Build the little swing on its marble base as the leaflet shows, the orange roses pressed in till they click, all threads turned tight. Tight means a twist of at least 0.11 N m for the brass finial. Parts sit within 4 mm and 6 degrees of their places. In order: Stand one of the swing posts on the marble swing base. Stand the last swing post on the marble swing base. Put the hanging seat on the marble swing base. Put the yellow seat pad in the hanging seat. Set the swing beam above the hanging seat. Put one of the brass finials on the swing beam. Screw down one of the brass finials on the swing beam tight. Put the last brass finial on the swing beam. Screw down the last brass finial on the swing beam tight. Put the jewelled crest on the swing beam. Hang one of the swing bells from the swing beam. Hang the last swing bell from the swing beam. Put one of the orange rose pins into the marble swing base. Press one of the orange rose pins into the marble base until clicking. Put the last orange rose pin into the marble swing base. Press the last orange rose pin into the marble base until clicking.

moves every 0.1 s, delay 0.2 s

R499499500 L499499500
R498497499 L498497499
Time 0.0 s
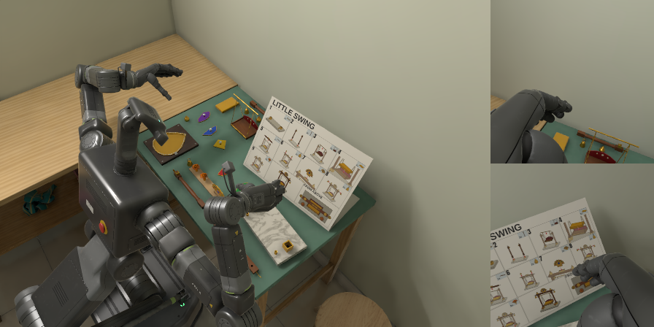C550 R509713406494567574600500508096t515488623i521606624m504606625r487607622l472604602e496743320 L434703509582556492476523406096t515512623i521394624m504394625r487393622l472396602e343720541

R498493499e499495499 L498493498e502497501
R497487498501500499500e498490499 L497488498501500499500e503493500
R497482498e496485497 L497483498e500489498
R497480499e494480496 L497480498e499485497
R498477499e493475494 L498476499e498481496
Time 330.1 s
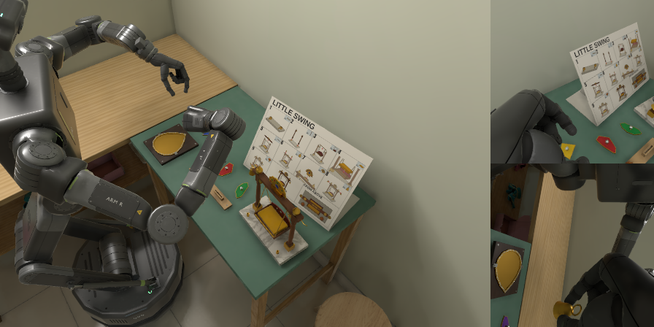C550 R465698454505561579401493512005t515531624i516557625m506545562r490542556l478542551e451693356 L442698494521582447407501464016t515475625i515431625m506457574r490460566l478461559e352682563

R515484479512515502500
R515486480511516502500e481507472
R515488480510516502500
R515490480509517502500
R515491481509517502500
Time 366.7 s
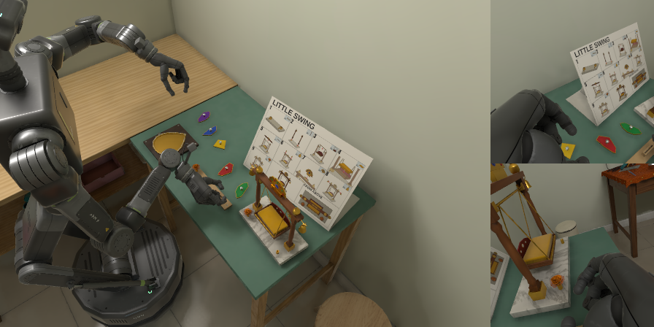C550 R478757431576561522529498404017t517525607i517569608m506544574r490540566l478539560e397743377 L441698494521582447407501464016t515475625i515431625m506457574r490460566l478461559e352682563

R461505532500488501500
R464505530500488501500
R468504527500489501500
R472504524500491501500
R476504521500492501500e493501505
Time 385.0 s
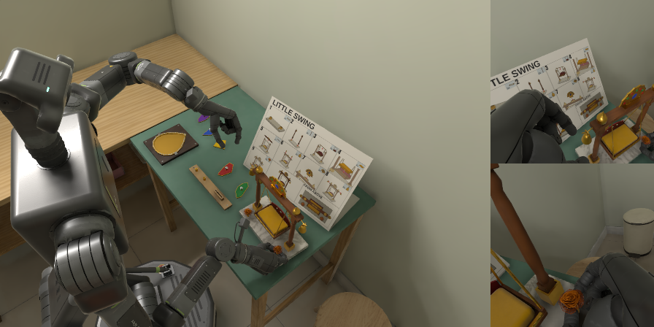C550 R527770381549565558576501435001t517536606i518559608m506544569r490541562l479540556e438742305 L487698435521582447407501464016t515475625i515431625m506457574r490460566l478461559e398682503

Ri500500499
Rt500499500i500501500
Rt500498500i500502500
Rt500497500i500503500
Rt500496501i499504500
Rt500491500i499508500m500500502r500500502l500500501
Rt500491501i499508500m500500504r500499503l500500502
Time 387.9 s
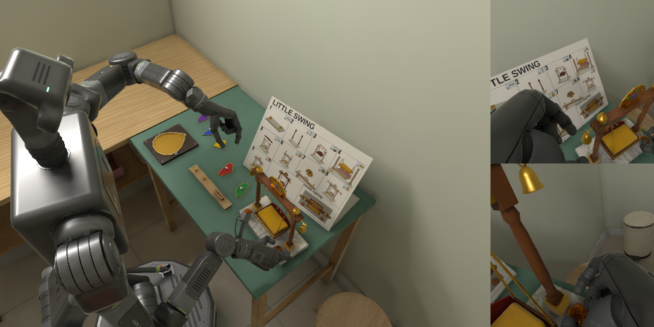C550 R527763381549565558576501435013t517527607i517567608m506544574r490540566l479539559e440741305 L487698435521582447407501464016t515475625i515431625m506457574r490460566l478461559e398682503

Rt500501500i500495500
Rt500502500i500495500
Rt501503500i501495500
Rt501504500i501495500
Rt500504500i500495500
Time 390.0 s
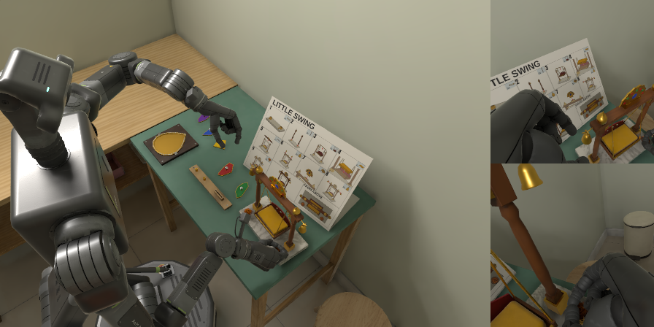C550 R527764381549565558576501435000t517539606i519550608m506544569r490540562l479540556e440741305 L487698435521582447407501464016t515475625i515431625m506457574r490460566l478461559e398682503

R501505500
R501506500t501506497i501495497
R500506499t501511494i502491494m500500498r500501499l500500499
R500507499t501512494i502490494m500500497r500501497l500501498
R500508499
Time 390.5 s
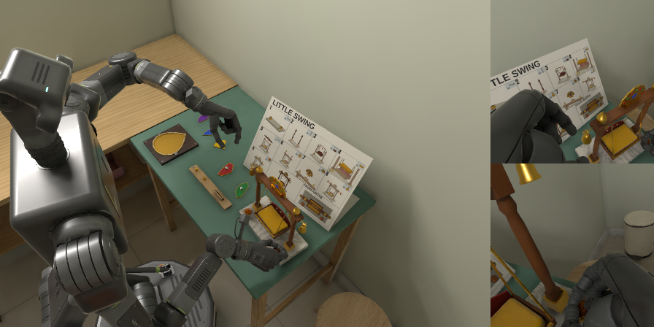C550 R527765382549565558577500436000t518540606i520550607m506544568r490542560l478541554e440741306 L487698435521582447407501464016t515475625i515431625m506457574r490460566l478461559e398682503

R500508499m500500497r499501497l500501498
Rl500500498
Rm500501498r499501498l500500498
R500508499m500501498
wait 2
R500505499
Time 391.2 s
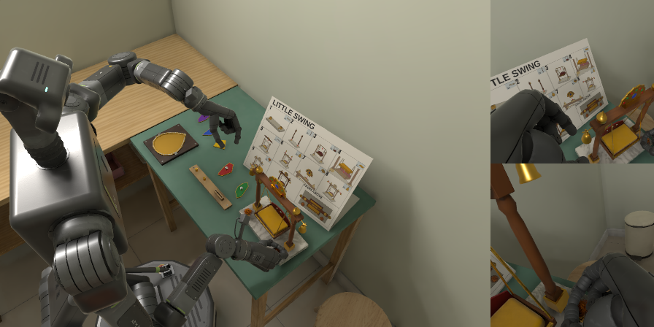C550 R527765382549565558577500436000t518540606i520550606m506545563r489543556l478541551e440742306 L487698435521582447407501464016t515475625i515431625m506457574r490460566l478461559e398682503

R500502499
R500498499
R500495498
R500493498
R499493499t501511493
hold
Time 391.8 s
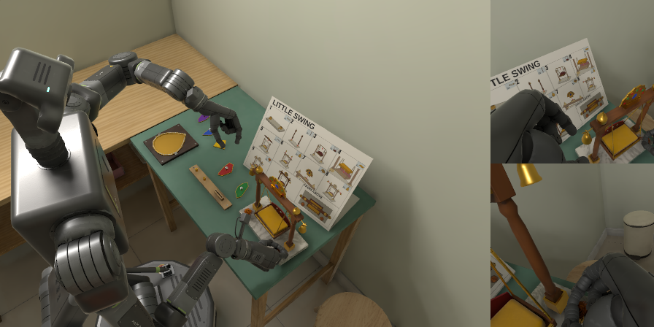C550 R527764381548565558576501436000t518540606i520550607m506545563r489543556l478541551e440741305 L487698435521582447407501464016t515475625i515431625m506457574r490460566l478461559e398682503

R500498500
hold
hold
R497493495 L498498507501498499500t500502500i500498500
R492487491t500504498i500498497m500499503r500500502l500499501 L496496516502495497500
R486483486t499492499i498512500m500499506r501498506l501498506 L494495525503492495500t500502500
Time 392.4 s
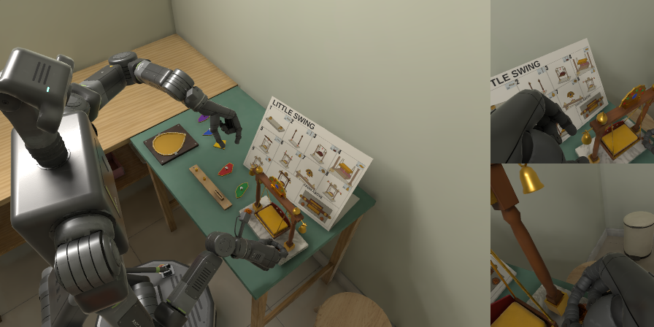C550 R526762381548565558576501435000t518540606i520550607m506545563r489543556l478541551e440741305 L487698436522582448407502463017t515475625i515430625m506457574r490460566l478461559e397682503

R481483482t499483500i498520501m500499509l501498505 L492494531504490494500
R474486475t499482501i498521501m500500505r500498507 L491494534504490494500
R467492471t499487502r500499505l500500502 L492493532504490495500
R464497467t500495500i499505500m500500504r500499503 L494495527504491496500
R464499464r500500502l500500502 L496496522503493496500
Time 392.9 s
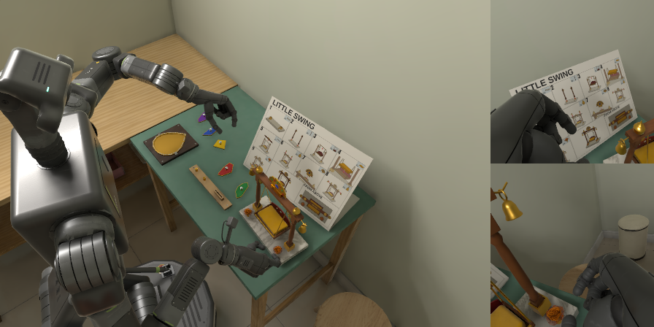C550 R515754370548565558576501436020t517523606i517572608m506544571r490540564l478539556e431739292 L484695452538583458415513449020t515477625i515429625m506457574r490460566l478461559e383678506

R466500462 L497497518502495497500
R470500460l501500502 L498497514502496498500
R483500459t500501500i500499500 L499498507
R496500461 L501499502501499499500
R511500469l500500501
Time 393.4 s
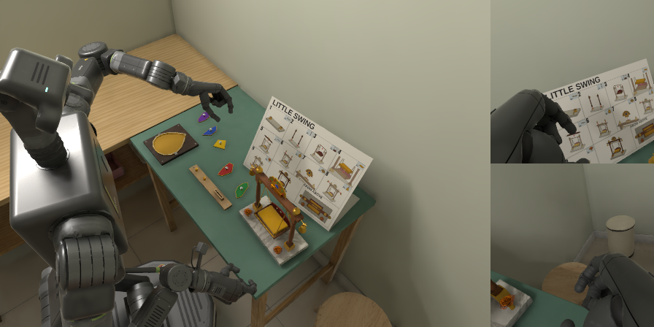C550 R498754349549565558576501436022t517522606i517572608m506544575r490540566l479539559e417725270 L481693461546582465421519442020t515477625i515429625m506457574r490460566l478461559e375675506

R521500476
R524500484
R522500489
R517499493
R512500495
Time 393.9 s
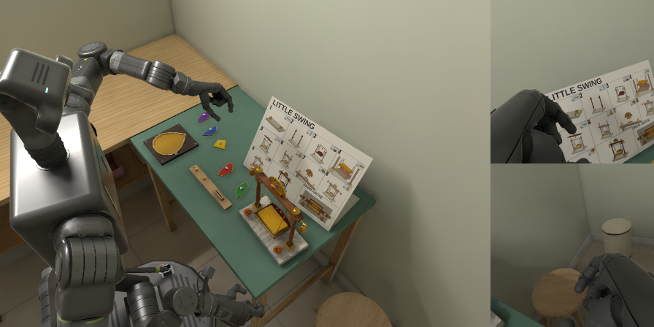C550 R507754337548565558577501436020t517522606i517572608m506544575r490540566l479539560e423716260 L482693461546582466421520442020t515477625i515429625m506457574r490460566l478461559e375675506

R508500498
L501500500
hold
R500500500
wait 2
L502500500
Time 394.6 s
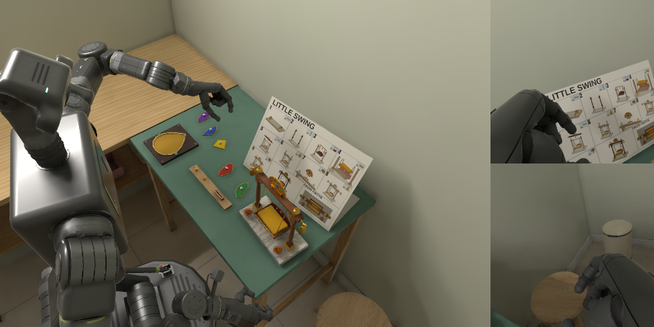C550 R511754336549565558576501435020t517522606i517572608m506544575r490540566l479539560e425716260 L482693461546582466421520442020t515477625i515429625m506457574r490460566l478461559e375675506

L503501500
R501501501
hold
R501500500
hold
hold
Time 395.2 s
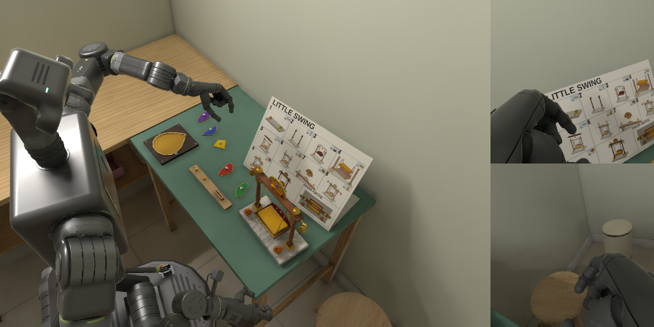C550 R511754336549565558576501435020t517522606i517572608m506544575r490540566l479539560e425716260 L482694461546582466421520442020t515477625i515429625m506457574r490460566l478461559e376676506

hold
hold
hold
hold
hold
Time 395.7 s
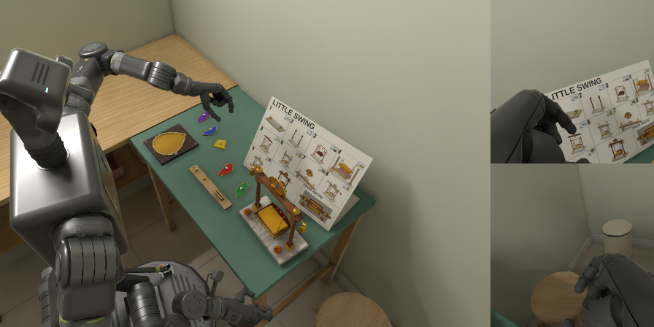C550 R511754336549565558576501435020t517522606i517572608m506544575r490540566l479539560e425716260 L482694461546582466421520442020t515477625i515429625m506457574r490460566l478461559e376676506

hold
hold
hold
hold
hold
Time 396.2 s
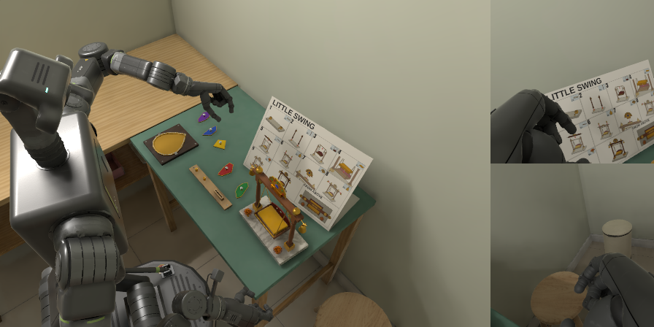C550 R511754336549565558576501435020t517522606i517572608m506544575r490540566l479539560e425716260 L482694461546582466421520442020t515477625i515429625m506457574r490460566l478461559e376676506

done
